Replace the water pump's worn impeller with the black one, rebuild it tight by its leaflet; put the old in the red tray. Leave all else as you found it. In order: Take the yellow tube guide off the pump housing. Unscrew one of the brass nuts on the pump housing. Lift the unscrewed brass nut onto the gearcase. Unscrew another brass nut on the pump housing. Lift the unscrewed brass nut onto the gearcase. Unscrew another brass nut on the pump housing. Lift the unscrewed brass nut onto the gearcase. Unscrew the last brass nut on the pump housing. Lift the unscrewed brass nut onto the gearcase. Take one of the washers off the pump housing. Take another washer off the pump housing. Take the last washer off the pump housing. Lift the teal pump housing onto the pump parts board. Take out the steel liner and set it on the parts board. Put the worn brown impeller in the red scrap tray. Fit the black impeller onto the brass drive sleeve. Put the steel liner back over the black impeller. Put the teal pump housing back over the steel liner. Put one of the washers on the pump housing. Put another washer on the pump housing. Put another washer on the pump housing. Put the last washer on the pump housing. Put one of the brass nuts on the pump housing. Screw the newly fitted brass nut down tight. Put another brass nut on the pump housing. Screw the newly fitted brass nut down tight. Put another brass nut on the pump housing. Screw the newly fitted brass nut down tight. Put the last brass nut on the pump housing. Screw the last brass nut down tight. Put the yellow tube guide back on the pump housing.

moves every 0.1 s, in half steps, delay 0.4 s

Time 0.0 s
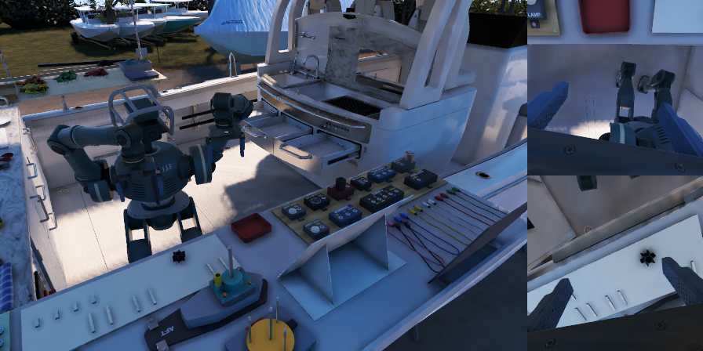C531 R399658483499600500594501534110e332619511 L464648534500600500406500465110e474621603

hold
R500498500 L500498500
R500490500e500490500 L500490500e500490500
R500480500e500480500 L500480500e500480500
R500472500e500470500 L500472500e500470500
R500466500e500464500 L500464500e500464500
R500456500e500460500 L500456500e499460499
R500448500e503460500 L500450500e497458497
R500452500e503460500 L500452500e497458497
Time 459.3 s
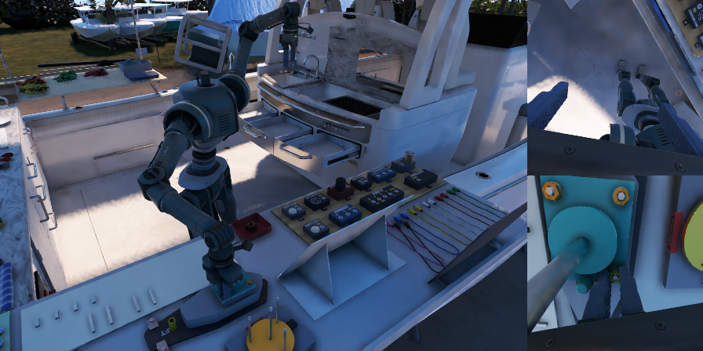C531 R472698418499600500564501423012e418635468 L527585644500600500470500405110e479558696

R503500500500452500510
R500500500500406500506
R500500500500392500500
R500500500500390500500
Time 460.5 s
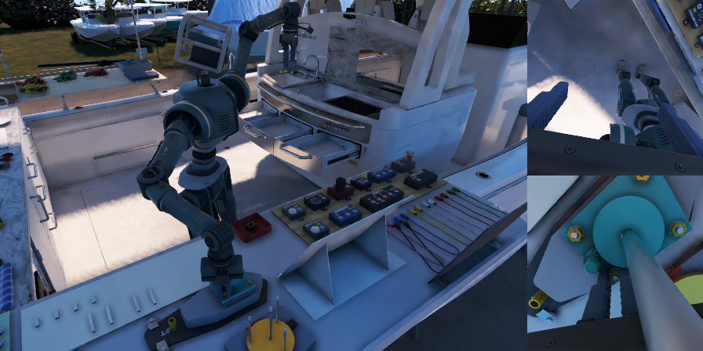C531 R472698418499600500600501495012e417634468 L527585644500600500470500405110e479558696

R503498500499518499506
R500500500499434499500
R497502500500396500500
R500500500501390501500
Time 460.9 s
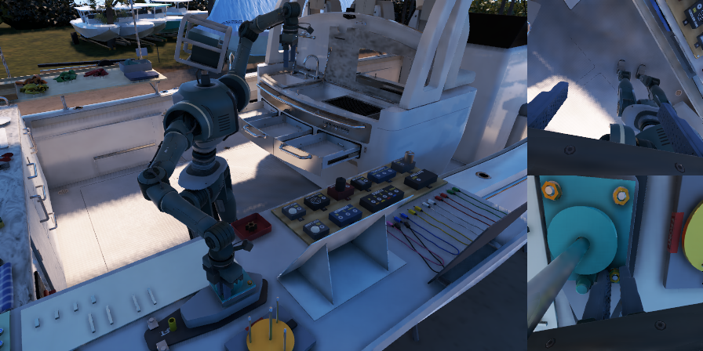C531 R472698418499600500566501425015e418635468 L527585644500600500470500405110e479558696

R500500500500390500500
R500500500500406500491
R500500500500484500500
R501500499500566500500
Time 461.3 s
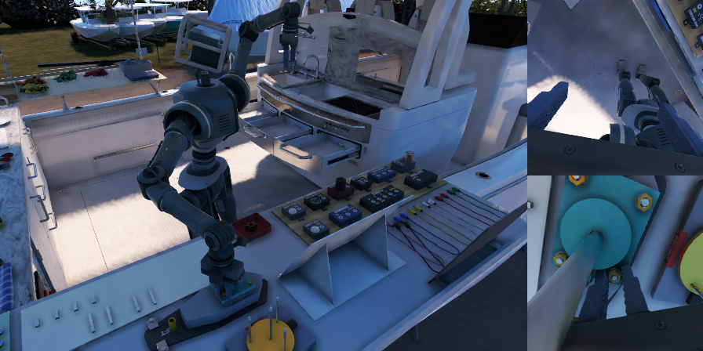C531 R472698418499600500598501480018e417634468 L527585644500600500470500405110e479558696

R503500500500602500500
R501500499500610500496
R503500500500612500500
R503500500499596499510
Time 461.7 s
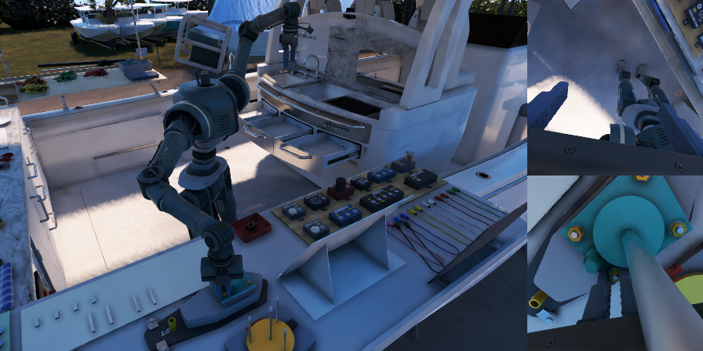C531 R472698418499600500600501495012e417634468 L527585644500600500470500405110e479558696

R503500500499516499506
R500500500500434500500
R500500500500398500500
R497500500500392500500
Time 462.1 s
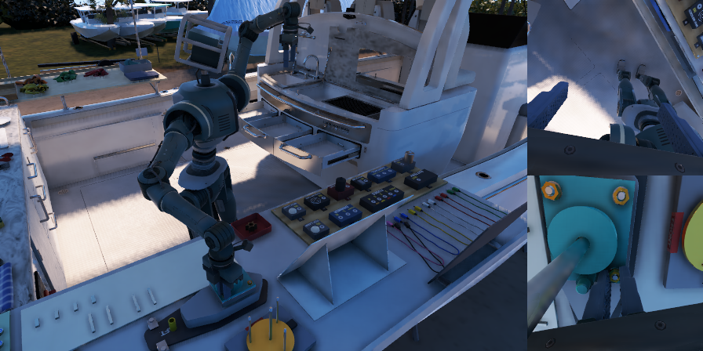C531 R472698418499600500566500425017e417634468 L527585644500600500470500405110e479558696

R497500500500390500500
R500500500500404500491
R500500500500484500500
R503500500500566500500
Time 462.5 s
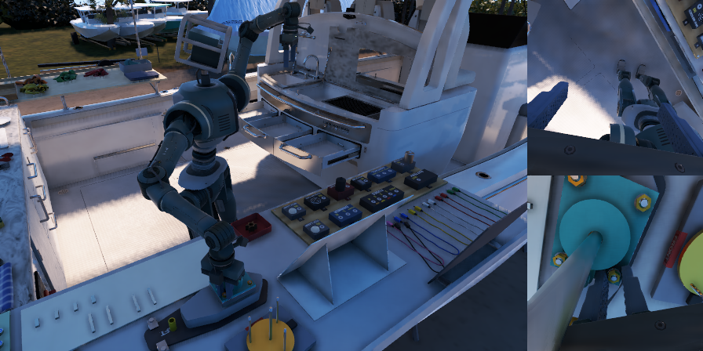C531 R472698418500600500598500480018e417634468 L527585644500600500470500405110e479558696

R503500500500602500500e501510501
R503500500500610500496
R501500499500610500500
R503500500500594500510
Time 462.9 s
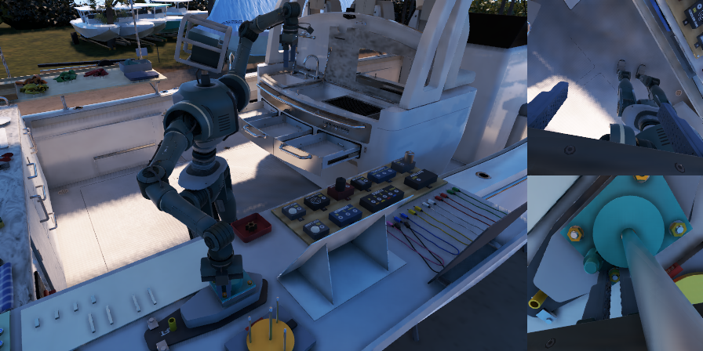C531 R472698418499600500600501494012e417634468 L527585644500600500470500405110e479558696

R503500500500518500506
R503500500500434500500
R503500500500396500500
R503500500501388499500
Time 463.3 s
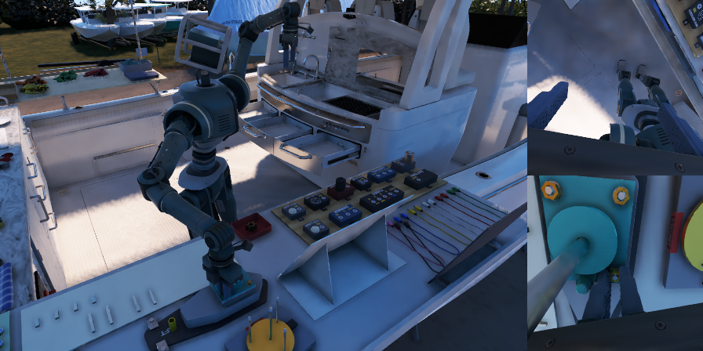C531 R472698418499600500566501425012e417635468 L527585644500600500470500405110e479558696

R500500500501388499500
R497500500500404500491
R499500499500482500500
R503500500500566500500
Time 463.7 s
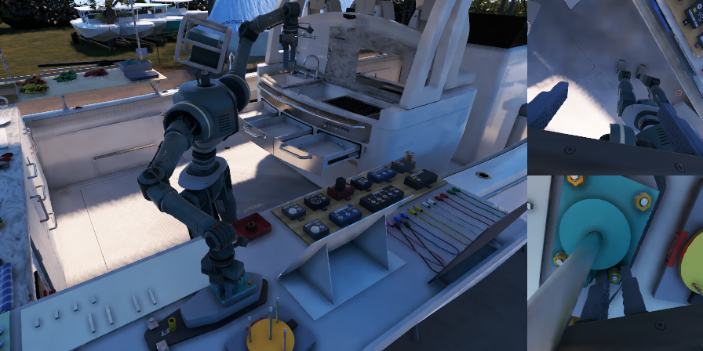C531 R472698418499600500598501479018e418635468 L527585644500600500470500405110e479558696

R503500500500604500500
R501500499500610500494
R501500499500612500500
R501500499500596500510
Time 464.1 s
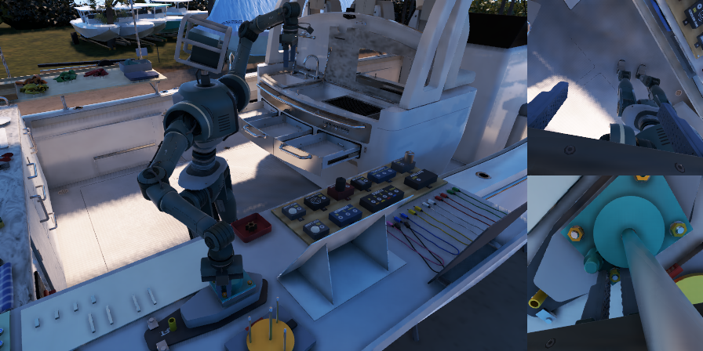C531 R472698418499600500600501495014e417634468 L527585644500600500470500405110e479558696

R501500499500518500504
R500500500500436500500
R500500500500400500500
R500500500499392499500
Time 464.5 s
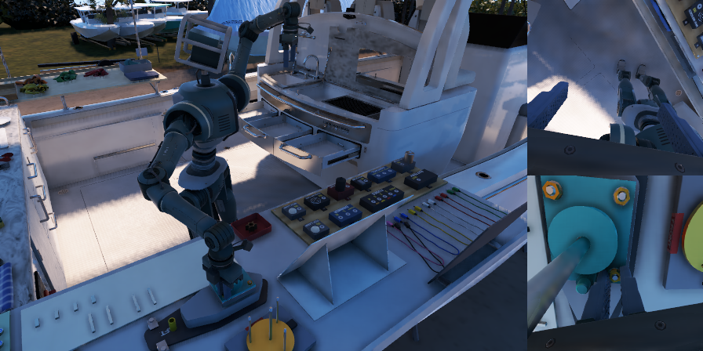C531 R472698418499600501567501426015e417635468 L527585644500600500470500405110e479558696

R500502500500390500500
R499500501499406501491
R500500500500482500500
R501500501500566500500
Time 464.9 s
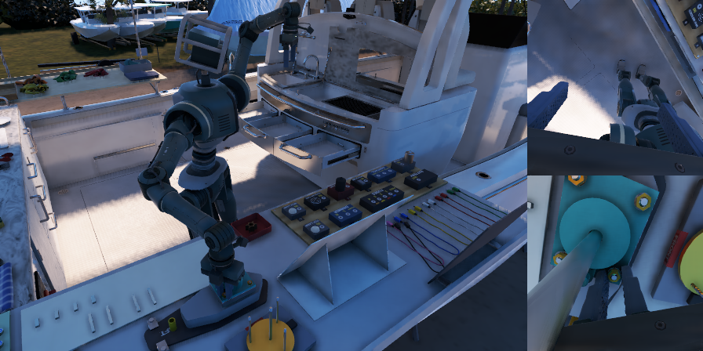C531 R472698418500600500598500480018e417634468 L527585644500600500470500405110e479558696

R501500501500604500500
R501500501500608500496
R501500501500608500504
R503500500500602500500
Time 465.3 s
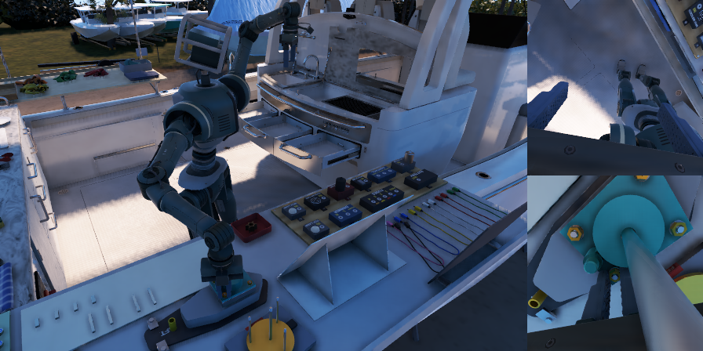C531 R472698418499600500600501494013e417634468 L527585644500600500470500405110e479558696

R503500500500564500500
R503500500499522499500
hold
hold
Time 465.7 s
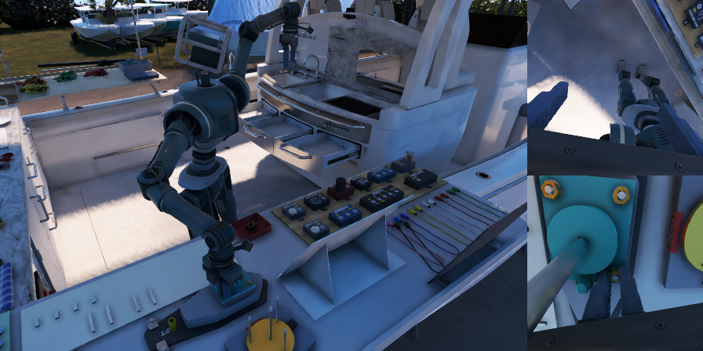C531 R472698418499600500565501424012e418635468 L527585644500600500470500405110e479558696

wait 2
R503500500501452499510
R503500500501406499506
R500500500500390500500
R500498500500390500500
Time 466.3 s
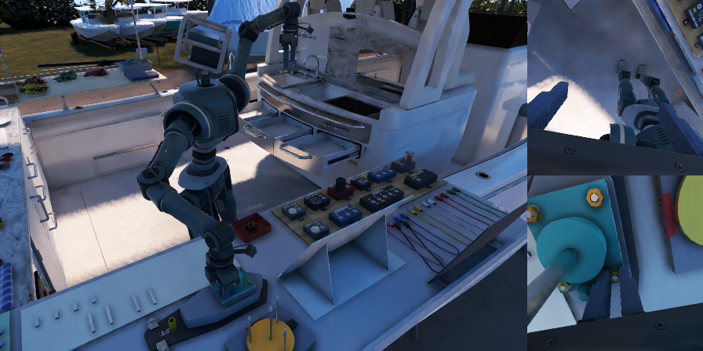C531 R472698418499600500557500418012e417634468 L527585644500600500470500405110e479558696

R500498500500390500500
R500500500500406500491
R499500499500484500500
R501500499500566500500
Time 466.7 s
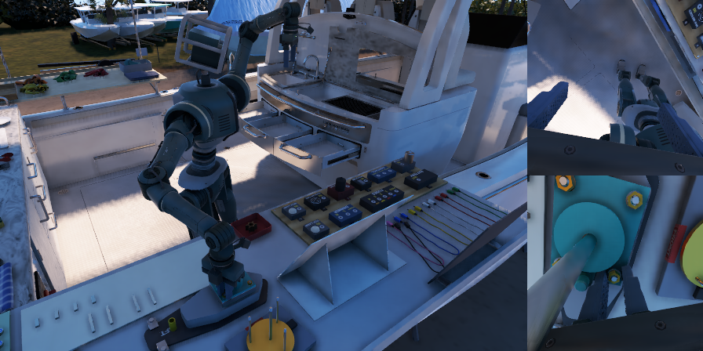C531 R472698418499600500595501470018e417634468 L527585644500600500470500405110e479558696

R501500499500602500500
R501500499499610499496
R501500499499612499500
R501500499500602500500e500506503
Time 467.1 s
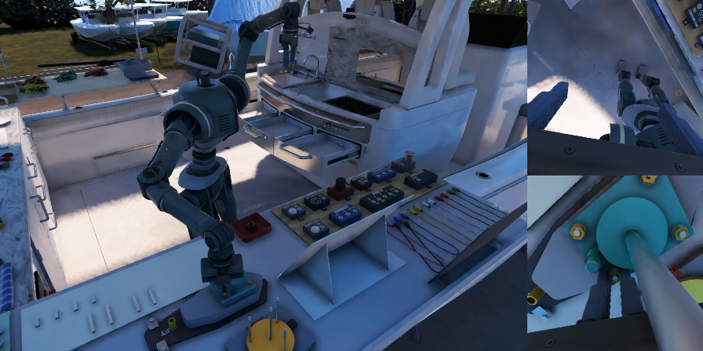C531 R472698418499600500600501504012e417634468 L527585644500600500470500405110e479558696

R501500499500562500500
R501500499500522500500
hold
hold
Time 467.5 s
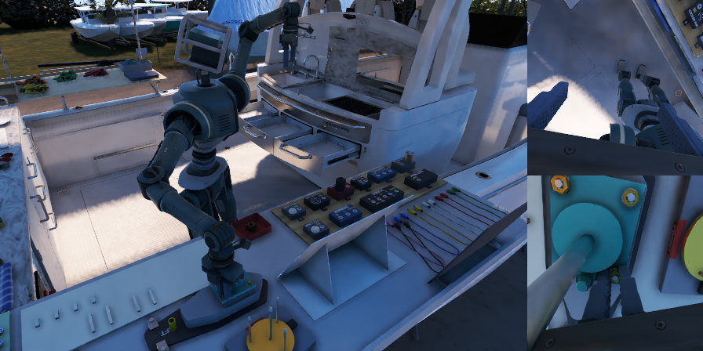C531 R472698418499600500571501430012e417635468 L527585644500600500470500405110e479558696

R501500499499462499510
R501500499499422499506
R500500500500408500500
R500500500500408500500
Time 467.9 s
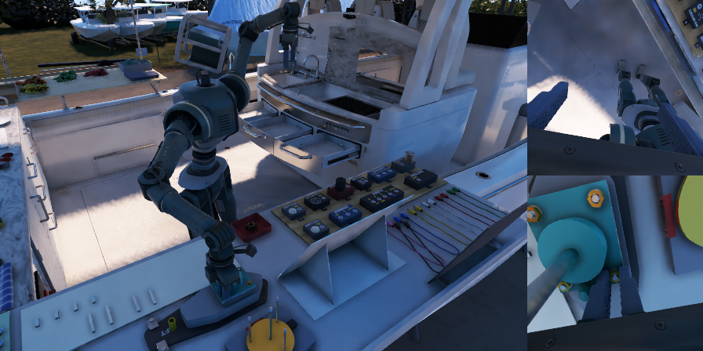C531 R472698418499600500557501418012e418635468 L527585644500600500470500405110e479558696

R499500501500408500500
R499500501500414500500
R500500500501446501500
hold
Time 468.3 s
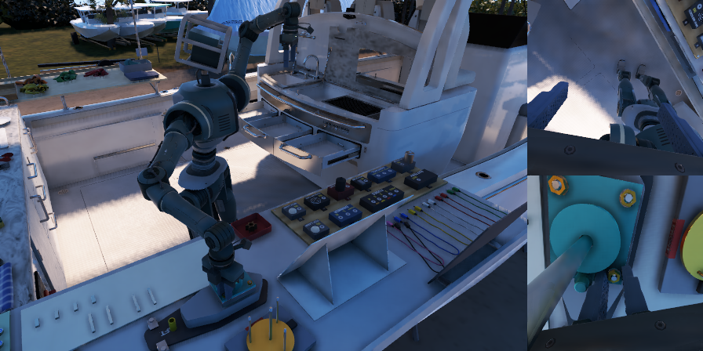C531 R472698418500600500592500460018e417634468 L527585644500600500470500405110e479558696

R500500500500498500500
R500500500500500500482
hold
hold
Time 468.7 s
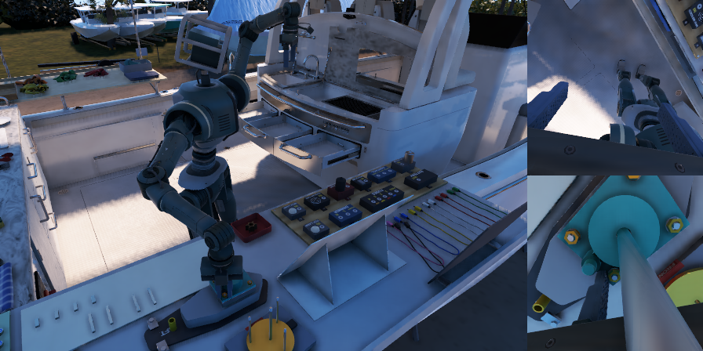C531 R472698418499600500600501509018e418634468 L527585644500600500470500405110e479558696

hold
R501500501499504499500
R501500501499526499500
R501500501500548500500
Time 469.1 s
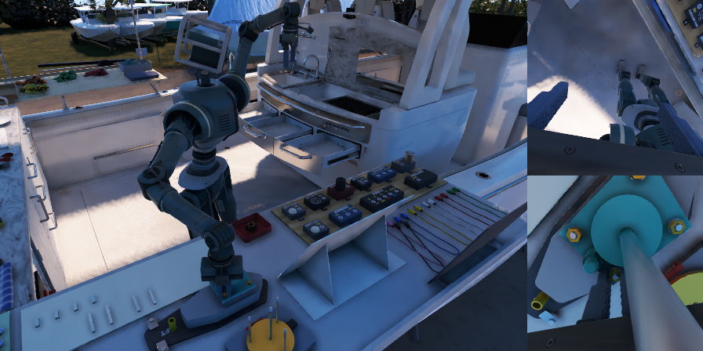C531 R472698418499600500600501509012e418634468 L527585644500600500470500405110e479558696

R503500500500558500500
R503500500500562500500
R503500500501562499500
R503500500501562499500
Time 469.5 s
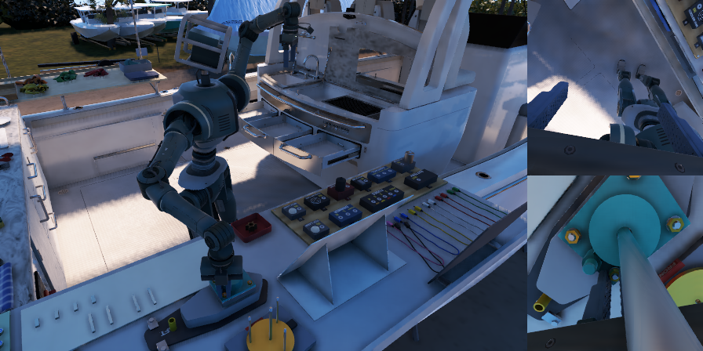C531 R472698418499600500600501497012e417634468 L527585644500600500470500405110e479558696

R503500500499562499500
R503500500499560499500
R503500500500538500500
R501500499500514500510
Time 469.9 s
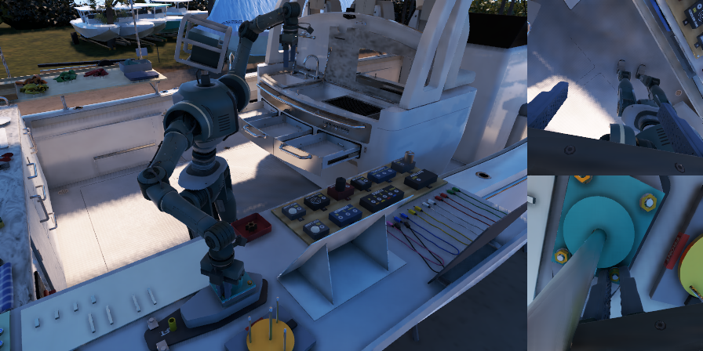C531 R472698418499600500589501454012e418634468 L527585644500600500470500405110e479558696

R501500499500504500506
hold
hold
hold
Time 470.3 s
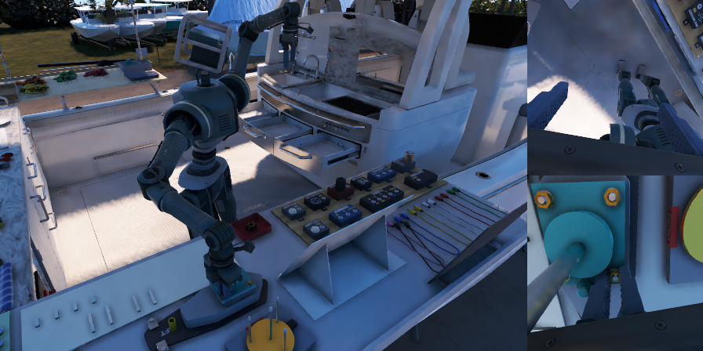C531 R472698418499600500569501428013e417634468 L527585644500600500470500405110e479558696

hold
hold
R499484499500502500500
R493468495500506500515
R476472482499510499500
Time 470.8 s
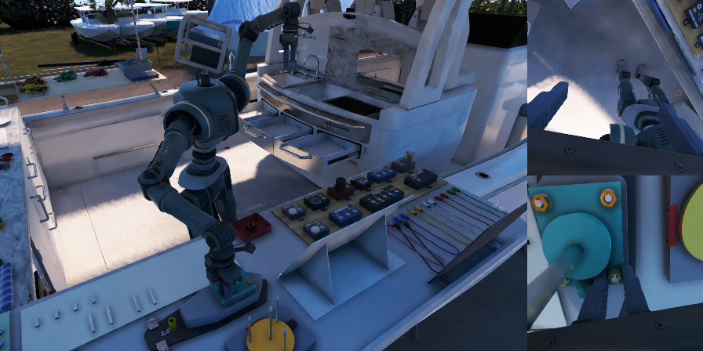C531 R472698418499600500569501427019e418635468 L527585644500600500470500405110e479558696

R455488468499512499500
R431504468501514501500
R422514476500516500500
R419520478500516500500
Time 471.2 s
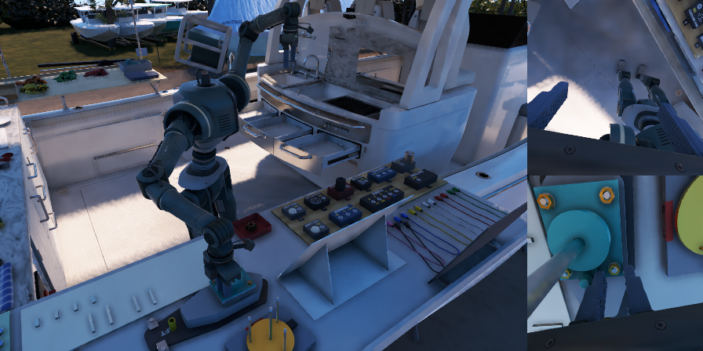C531 R470693416500600500566500424032e416632468 L527585644500600500470500405110e479558696

R419522478500514500500
R425524476500514500500
R432522475500514500500
R447518480500514500500
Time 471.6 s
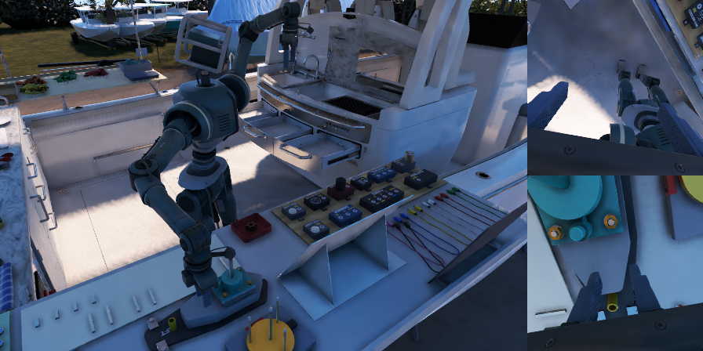C531 R454696410499600500556501417034e410625468 L527585644500600500470500405110e479558696

R463514485500514500500
R479508492
hold
hold
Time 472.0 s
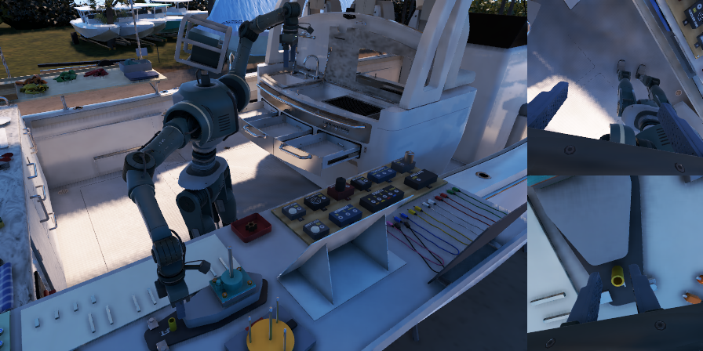C531 R439700405499600500547500412034e408622469 L527585644500600500470500405110e479558696

hold
R500516500
R499534499500502500500
R499538499
R499534499
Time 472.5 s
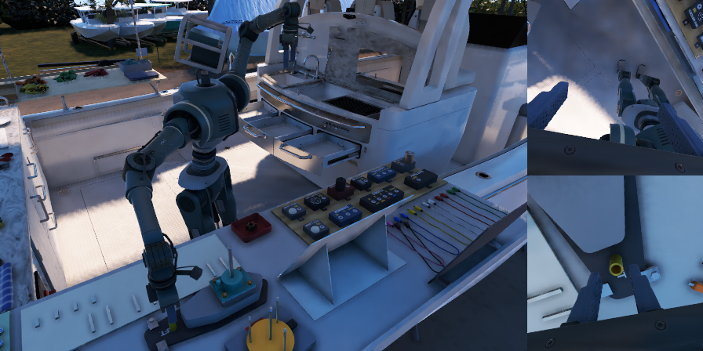C531 R436701404499600500544501410034e408623469 L527585644500600500470500405110e479558696

R499524499
R499514499
R500508500
hold
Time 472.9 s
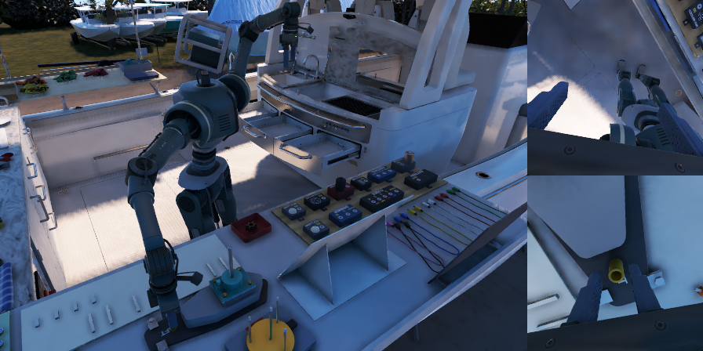C531 R436708403499600500543501410034e409628469 L527585644500600500470500405110e479558696

hold
R500500500500500500475
hold
hold
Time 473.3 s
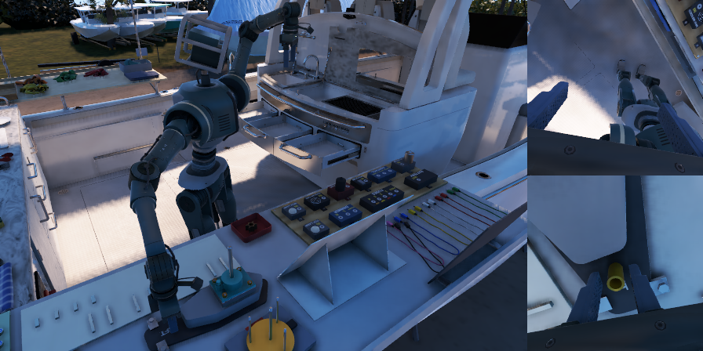C531 R436711403499600500543501410034e410630469 L527585644500600500470500405110e479558696

hold
hold
hold
hold
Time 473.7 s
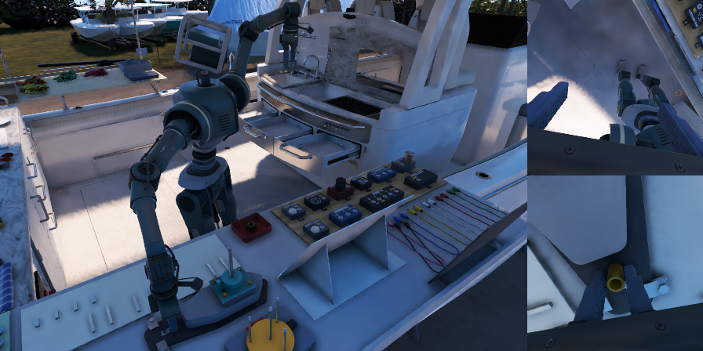C531 R436711403499600500543501410018e410630469 L527585644500600500470500405110e479558696

R499496499
R500492500
R500486500
R500480500
R500472500
R500468500
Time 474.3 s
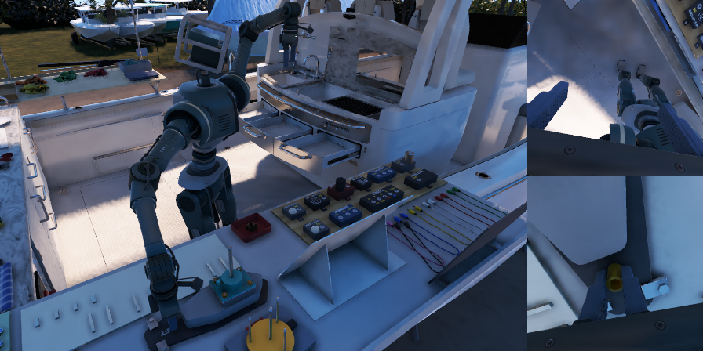C531 R436711403499600500543500410018e410630469 L527585644500600500470500405110e479558696

R500478500
hold
hold
hold
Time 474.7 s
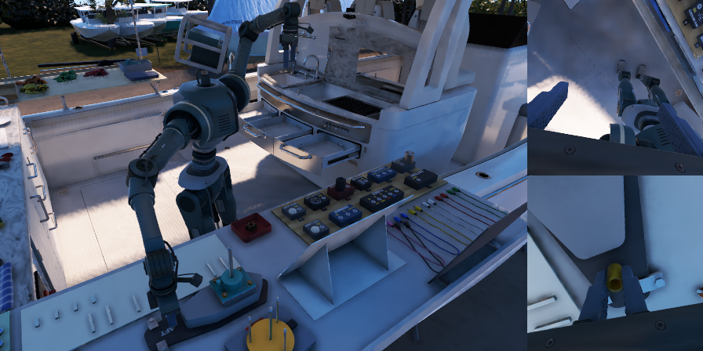C531 R436705403499600500543500410018e409626469 L527585644500600500470500405110e479558696

R507484505
R515466511
R530452522
R545446535
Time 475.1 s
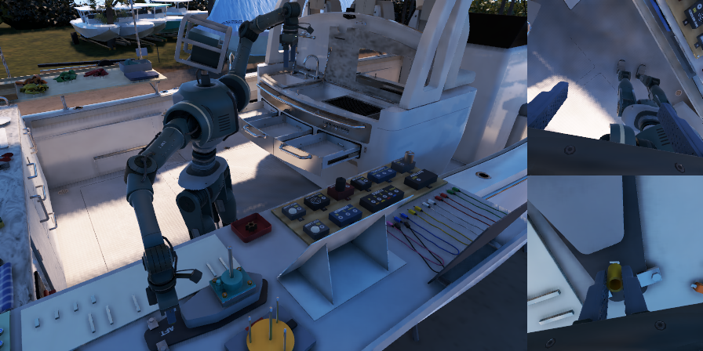C531 R436704403499600500543501410018e408625469 L527585644500600500470500405110e479558696

R554444543
R561444545
R566442543e498474504
R567444542500500500500e506482500
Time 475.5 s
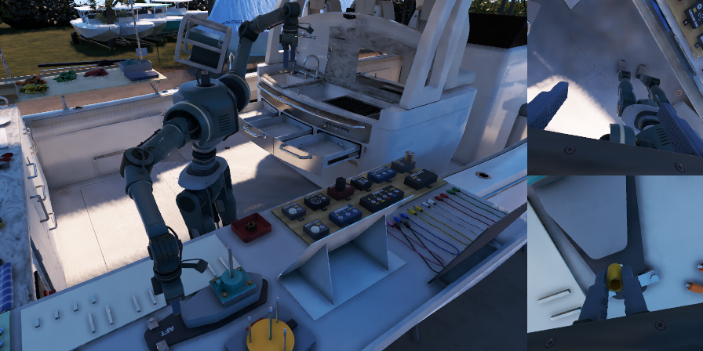C531 R442694408499600500543500410018e406616469 L527585644500600500470500405110e479558696

R567456542e507508496
R563470538e507532493
R547496528e512534492
R527514516e509534495
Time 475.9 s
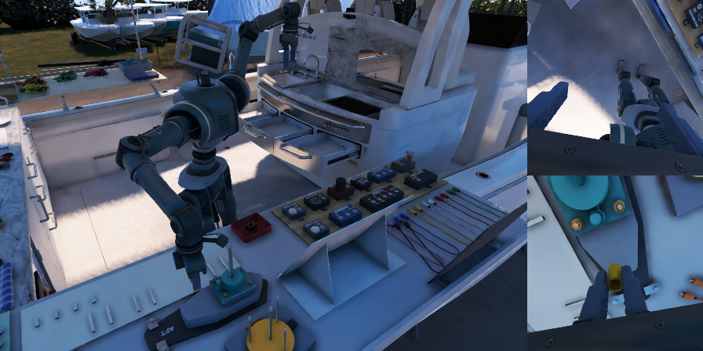C531 R456682418499600500543500410018e406609470 L527585644500600500470500405110e479558696

R512514508
R504504502
hold
hold
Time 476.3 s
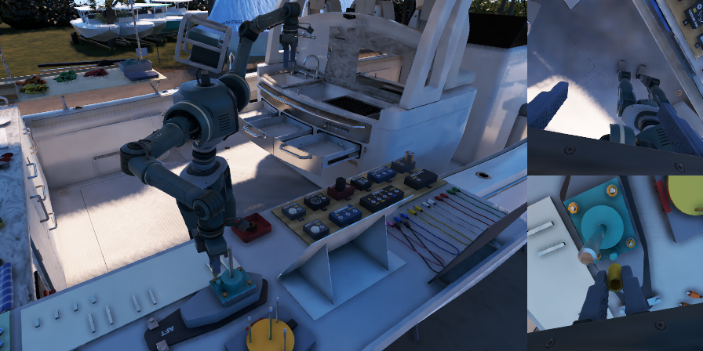C531 R467679424499600500543500410018e408616469 L527585644500600500470500405110e479558696

R499514499
R496528498
R497530500
R500522500
R500518500
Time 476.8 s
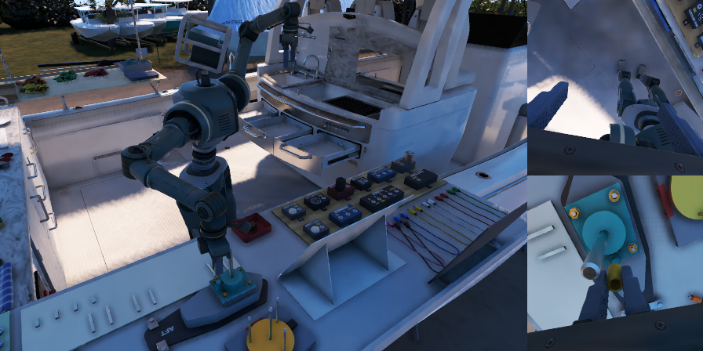C531 R467680424499600500543500410018e408617469 L527585644500600500470500405110e479558696

R500516500
R500516500
R500518500
R500516500
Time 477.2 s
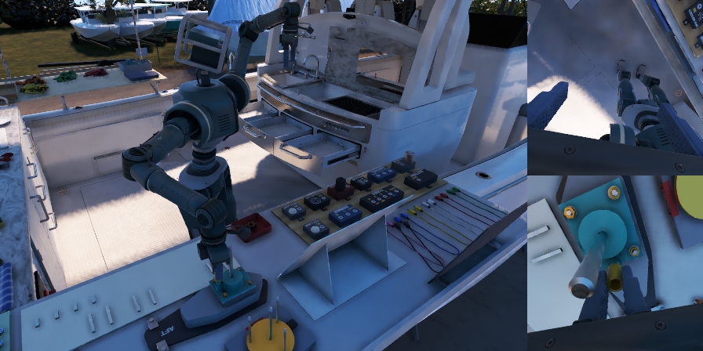C531 R467686424499600500543500410018e408619469 L527585644500600500470500405110e479558696

R500516500
R500520500
R500524500
R499526499
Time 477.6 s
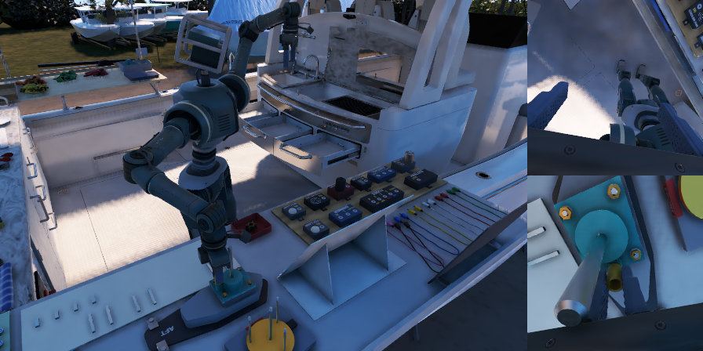C531 R467689424499600500543500410018e408621469 L527585644500600500470500405110e479558696

R500522500
R500516500
R500508500
R500502500
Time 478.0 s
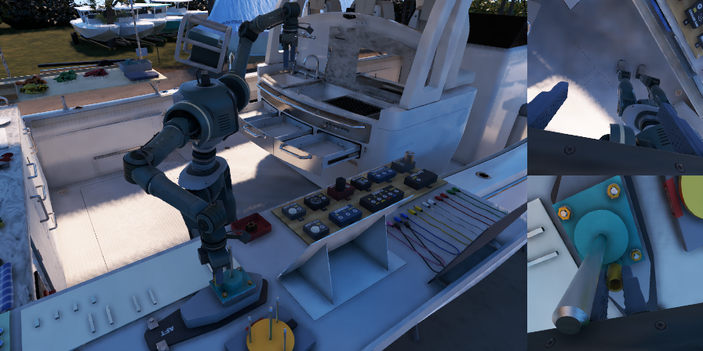C531 R467690424500600500543500410018e408621469 L527585645500600500470500405110e479558696

R500496500
hold
hold
hold
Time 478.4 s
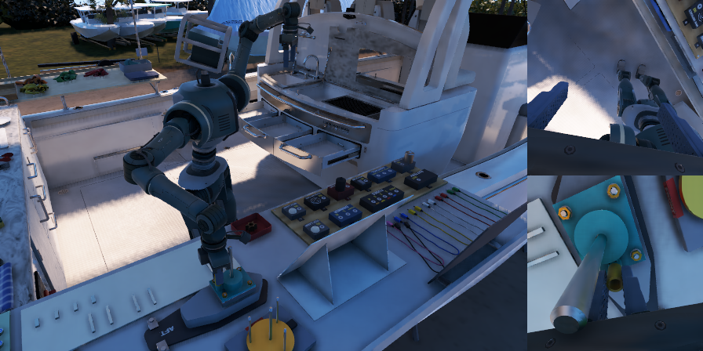C531 R467690424499600500543500410018e408621469 L527585645500600500470500405110e479558696

R500498500
R500500500500500500533
hold
hold
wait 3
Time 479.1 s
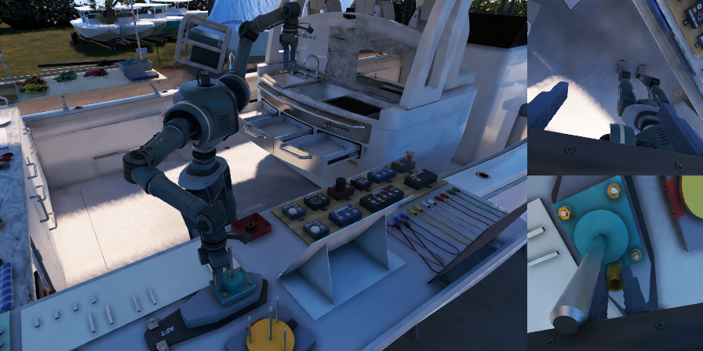C531 R467690424499600500543500410018e408620469 L527585644500600500470500405110e479558696

hold
R500502500
hold
hold
R500498500
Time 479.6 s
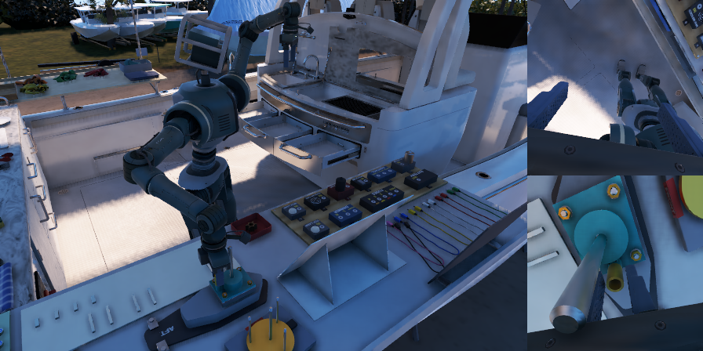C531 R467689424499600500543500410036e408620469 L527585644500600500470500405110e479558696

R500488500
R500476500
R501460501
R501444504
